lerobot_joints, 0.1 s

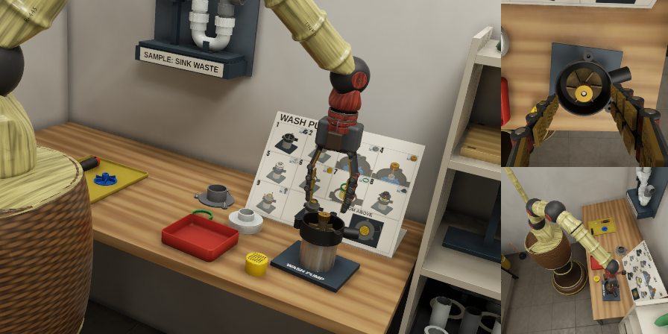R joints 49 35 29 67 0 49 132, 488 -519 183, -1 0 -100, -1 -100 0, 72. Torso joints 309. Base. Camera -635 -738 666, 88 32 -36, 38 -92 11
{"j1.pos": 48.6, "j2.pos": 35.3, "j3.pos": 28.9, "j4.pos": 66.6, "j5.pos": -0.1, "j6.pos": 49.3, "j7.pos": 131.9, "grip.pos": 55, "t1.pos": 308.9, "forward.pos": 0.0, "left.pos": 0.0, "turn_left.pos": 0.0}

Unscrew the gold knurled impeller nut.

{"j1.pos": 48.6, "j2.pos": 36.9, "j3.pos": 29.5, "j4.pos": 66.1, "j5.pos": -0.1, "j6.pos": 47.7, "j7.pos": 132.0, "grip.pos": 31, "t1.pos": 308.8, "forward.pos": -0.1, "left.pos": 0.0, "turn_left.pos": 0.0}
